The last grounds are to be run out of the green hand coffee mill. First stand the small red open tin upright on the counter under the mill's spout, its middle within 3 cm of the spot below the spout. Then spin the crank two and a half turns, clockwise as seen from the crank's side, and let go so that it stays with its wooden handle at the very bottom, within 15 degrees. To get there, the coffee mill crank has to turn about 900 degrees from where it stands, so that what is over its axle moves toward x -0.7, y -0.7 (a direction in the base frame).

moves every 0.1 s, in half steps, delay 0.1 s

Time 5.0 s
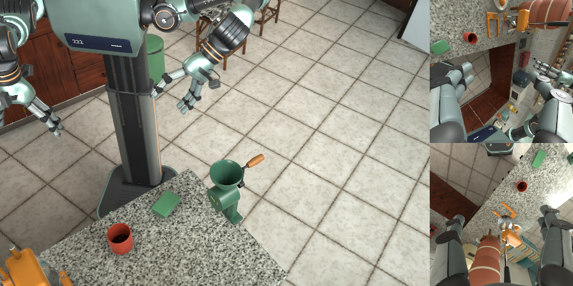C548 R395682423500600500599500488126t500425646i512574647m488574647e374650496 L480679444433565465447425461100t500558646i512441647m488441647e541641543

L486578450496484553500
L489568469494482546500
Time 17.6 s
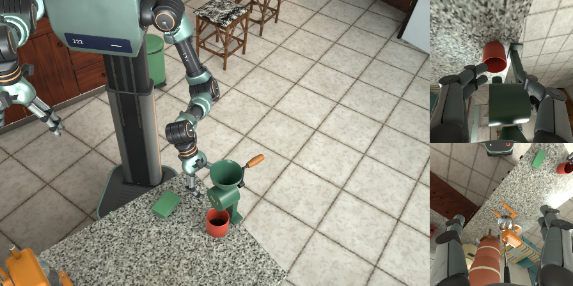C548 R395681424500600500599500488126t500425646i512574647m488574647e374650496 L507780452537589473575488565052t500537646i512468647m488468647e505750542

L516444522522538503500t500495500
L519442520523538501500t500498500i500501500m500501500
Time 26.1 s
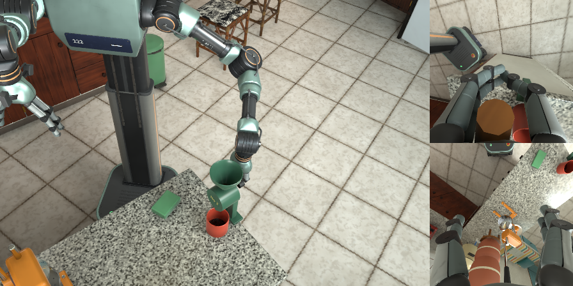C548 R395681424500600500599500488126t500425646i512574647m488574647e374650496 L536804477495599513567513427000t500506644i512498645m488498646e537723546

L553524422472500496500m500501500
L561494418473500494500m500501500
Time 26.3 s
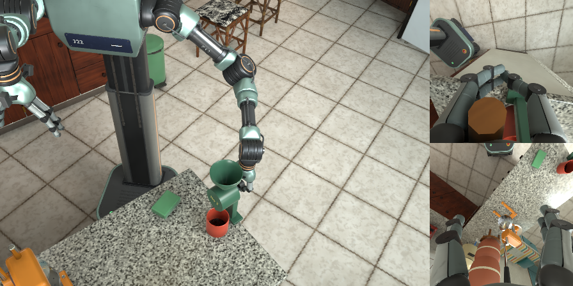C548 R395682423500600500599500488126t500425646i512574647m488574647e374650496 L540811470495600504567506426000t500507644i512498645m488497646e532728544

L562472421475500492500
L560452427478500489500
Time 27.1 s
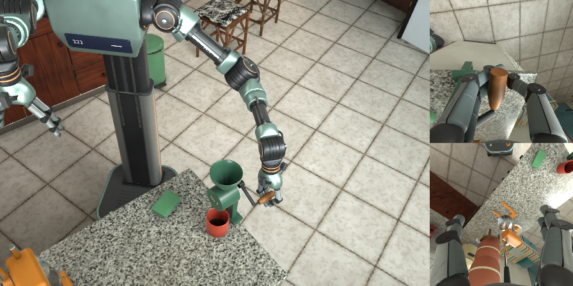C548 R395681423499600500599501488126t500425646i512574647m488574647e374650496 L561787444510598480566479428000t500507645i512498646m488497646e535720532

L474404538520496496500t500497499m500503499
L453430563525496499500t500485493i500507497m500508497
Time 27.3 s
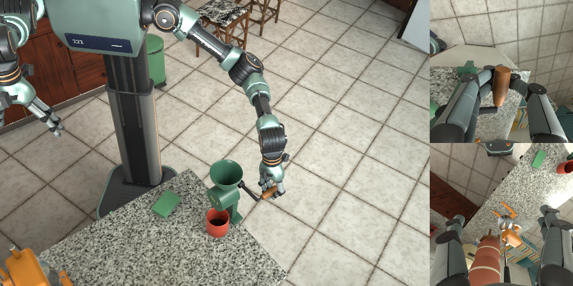C548 R395681423499600500599501488126t500425646i512574647m488574647e374650496 L561776444513598485566480428000t500510646i512498646m488497646e538715532

L438458585529498503500t500475487i500514493m500515493
L434482597528500504500t500476487i500515492m500515492
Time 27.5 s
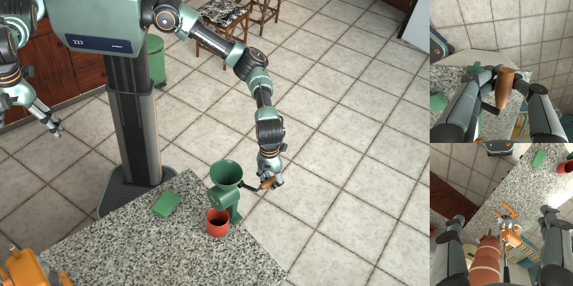C548 R396682423499600500599501488126t500425646i512574647m488574647e374650496 L557768449514599494567486427000t500509646i512499645m488500645e541710534

L440504592525500508500t500480488
L449534583522498511500t500480488
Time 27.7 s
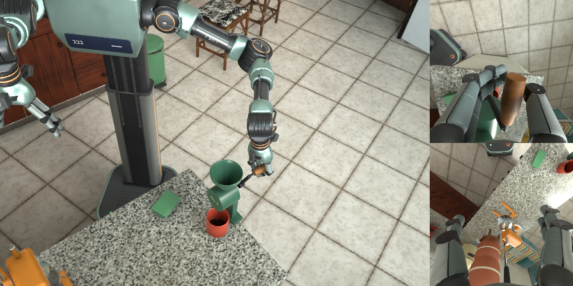C548 R395681423500600500599500488126t500425646i512574647m488574647e374650496 L550766460513599505567495426000t500505644i512500645m488501645e545703537

L454558576519498512500
L454570567515500513500t500481489
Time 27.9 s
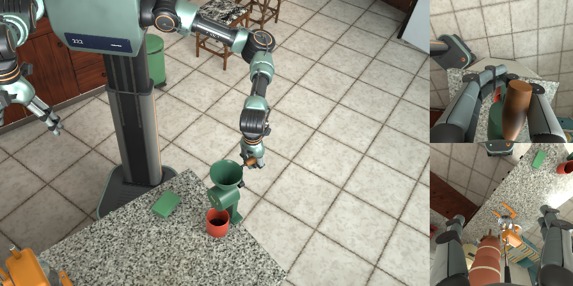C548 R395681424500600500599500488126t500425646i512574647m488574647e374650496 L544769469510599513568503426000t500504644i512501645m488501645e547698540

L457576558510500514500
L467588540502500513500t500488493i500508495m500508495
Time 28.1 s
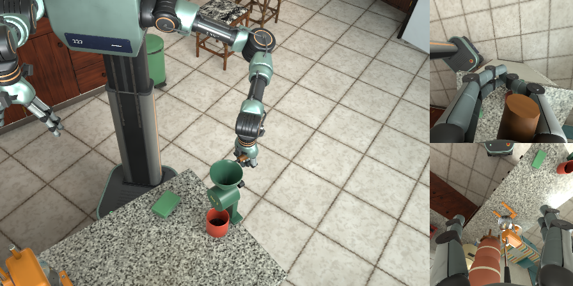C548 R395682424499600500599501488126t500425646i512574647m488574647e374650496 L539777476505598519567511427000t500504644i512501645m488501645e547700542

L484598518496498511500t500496498i500501499m500501499
L499600491489498509500t500501500i500497501m500497501
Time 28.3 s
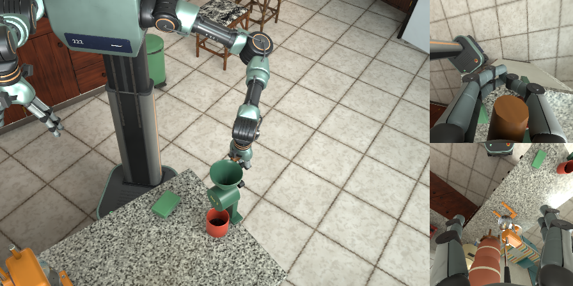C548 R395682424500600500599500488126t500425646i512574647m488574647e374650496 L535787481500598520567515427000t500504644i512500645m488501645e545707545

L514592469484498505500t500501500i500497501m500497501
L528580450478498504500
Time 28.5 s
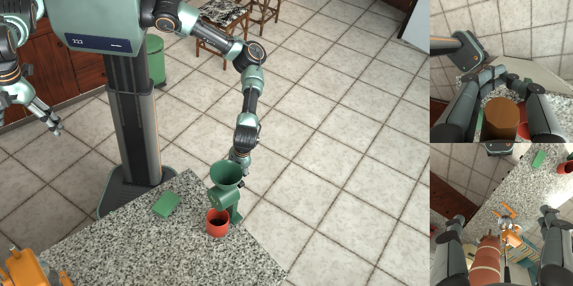C548 R395681424500600500599500488126t500425646i512574647m488574647e374650496 L535798480496599517567515427000t500506644i512499645m488499645e540718547

L538558437473498500500
L547530431474500496500i500501500m500501500
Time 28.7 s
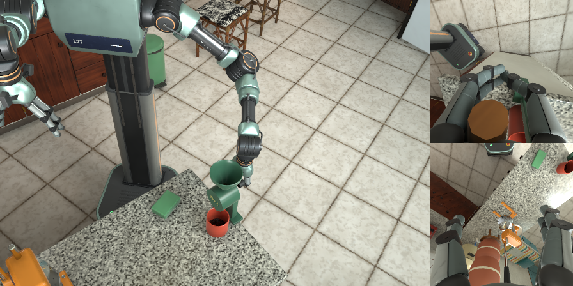C548 R395682424499600500599500488126t500425646i512574647m488574647e374650496 L538807475494599509567511427000t500506644i512497646m488497646e535726545

L547504437479500494500
L541488448483500495500
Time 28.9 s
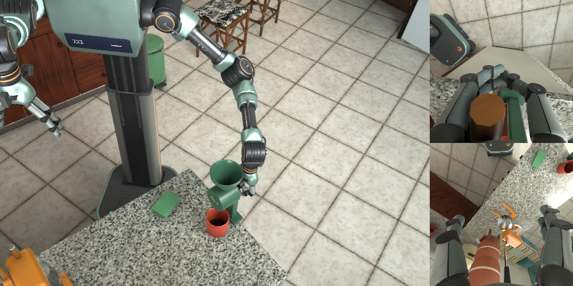C548 R395682424500600500599500488126t500425646i512574647m488574647e374650496 L543812467495600500567503426000t500506644i512497646m488497646e531729542

L531482461487500496500i500499500m500499500
L520484475490500497500t500508501i500490502m500491502
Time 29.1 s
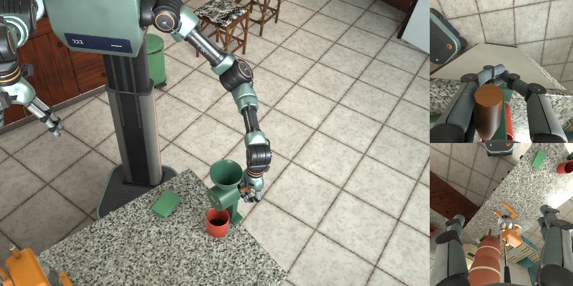C548 R395682423500600500599500488126t500425646i512574647m488574647e374650496 L548811460497600493567497426000t500507644i512498646m488498646e530729538

L512488487495500496500t500519501i500478502m500478502
L504492495t500519501i500474501m500475501
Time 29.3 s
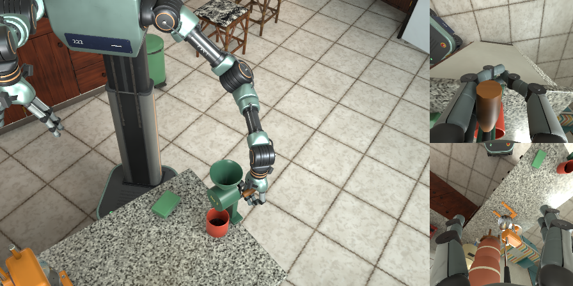C548 R395681423500600500599500488126t500425646i512574647m488574647e374650496 L550810457498599490567494426000t500508645i512496646m488496646e531729537

Lt500520500i500478500m500479499
Lt500512500m500486499
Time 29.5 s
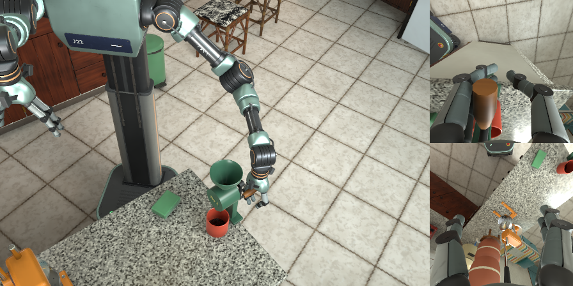C548 R395681424499600500599500488126t500425646i512574647m488574647e374650496 L551809456499599489567492426022t500521646i512482648m488482648e530729536

Lm500493499
Lt500502500m500497500
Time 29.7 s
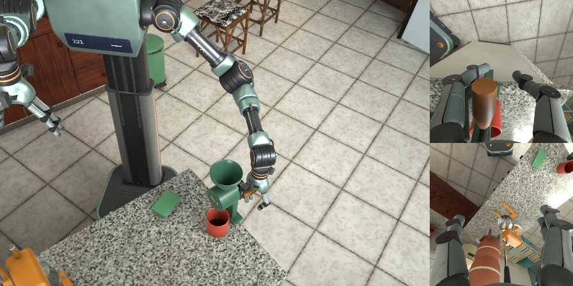C548 R395681423500600500599500488126t500425646i512574647m488574647e374650496 L551809456499599489567493426042t500530646i512471647m488471647e530729536

hold
hold
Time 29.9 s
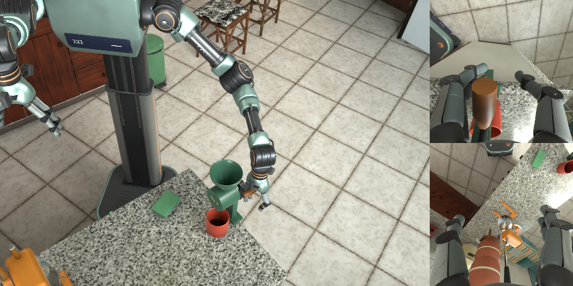C548 R395681424500600500599500488126t500425646i512574647m488574647e374650496 L551809456499599489567493426047t500532646i512468647m488469647e530729536

hold
L492480512
L487462521
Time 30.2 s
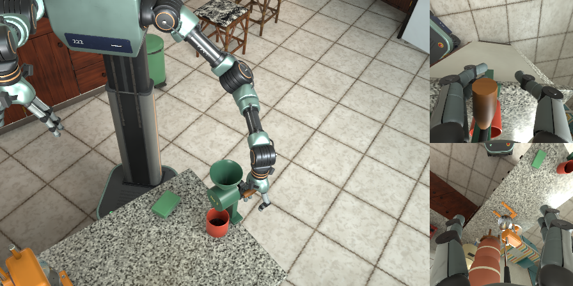C548 R395681424500600500599500488126t500425646i512574647m488574647e374650496 L551809456499599489567493426047t500532646i512468647m488468647e530729536

L489438524
L494422521t500504500i500496500m500496500
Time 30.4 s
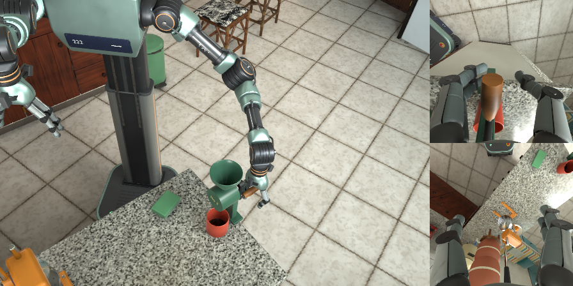C548 R395682423500600500599500488126t500425646i512574647m488574647e374650496 L550806458499599489567493426047t500532646i512468647m488468647e534726540

L509412511t500512500i500488500m500488500
L529412501t500516500i500484500m500484500
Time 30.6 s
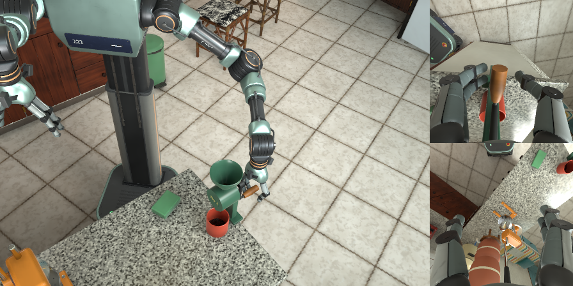C548 R395681424500600500599500488126t500425646i512574647m488574647e374650496 L549797460499599489567492426048t500533646i512468647m488468647e540718543

L552420487
L569430480i500492499
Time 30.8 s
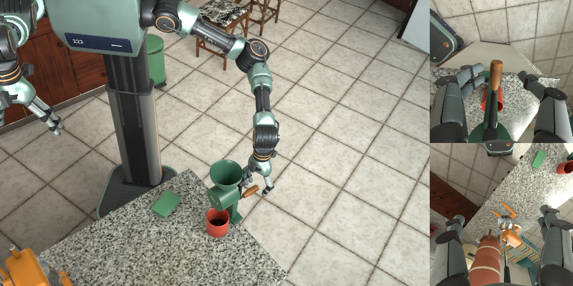C548 R395681424500600500599500488126t500425646i512574647m488574647e374650496 L552788460499599489567492426065t500542646i512459647m488460647e544708543

L572438478t500503500
L569442480
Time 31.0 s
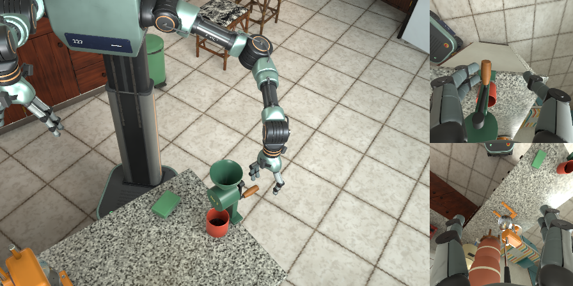C548 R395682424500600500599500488126t500425646i512574647m488574647e374650496 L560781457499599489567493426077t500548646i512453647m488453647e545704540

L554454487500500500500
L533468494
